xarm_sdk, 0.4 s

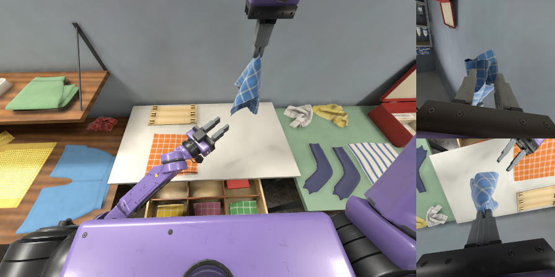R 503 -144 562, 0 0 -100, 1 100 0, 3. L 423 -59 351, 63 -77 9, 77 64 1, 35. Base. Camera 118 -3 749, 53 -2 -85, -3 -100 0
right.set_servo_cartesian([502.9, -144.3, 561.6, -179.9, 0.0, 179.3])
right.set_gripper_position(29)
left.set_servo_cartesian([422.6, -59.4, 350.7, 4.4, 85.1, -46.0])
left.set_gripper_position(312)
base.move(0.0, 0.0, 0.0)

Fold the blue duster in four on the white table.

right.set_servo_cartesian([503.6, -143.6, 562.7, -179.9, 0.4, 178.3])
right.set_gripper_position(0)
left.set_servo_cartesian([424.6, -60.8, 351.8, -0.4, 83.8, -50.0])
